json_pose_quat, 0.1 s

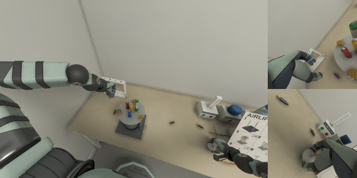R 406 -413 24, 1 0 -100, 100 -1 1, 38, tips 13 13 104, 20 64 105, 5 63 105, -9 34 51. L 449 251 279, 0 1 -100, -100 1 0, 34, tips 13 -16 105, 20 -62 105, 5 -63 105, -8 -34 55. Base. Camera 130 21 717, 66 19 -73, 28 -96 0
{"right": {"position": [0.406, -0.413, 0.024], "rotation": [0.005, 0.709, 0.705, 0.003], "gripper": 0.038, "thumb": [0.013, 0.013, 0.104], "index": [0.020, 0.064, 0.105], "middle": [0.005, 0.063, 0.105], "ring": [-0.009, 0.034, 0.051]}, "left": {"position": [0.449, 0.251, 0.279], "rotation": [0.002, -0.703, 0.711, 0.004], "gripper": 0.034, "thumb": [0.013, -0.016, 0.105], "index": [0.020, -0.062, 0.105], "middle": [0.005, -0.063, 0.105], "ring": [-0.008, -0.034, 0.055]}, "base": [0.000, 0.000, 0.000]}

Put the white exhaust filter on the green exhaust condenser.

{"right": {"position": [0.406, -0.412, 0.028], "gripper": 0.023, "thumb": [0.014, 0.028, 0.102], "index": [0.019, 0.055, 0.103], "middle": [0.005, 0.056, 0.103], "ring": [-0.009, 0.034, 0.049]}, "left": {"thumb": [0.013, -0.015, 0.105], "ring": [-0.008, -0.034, 0.056]}}
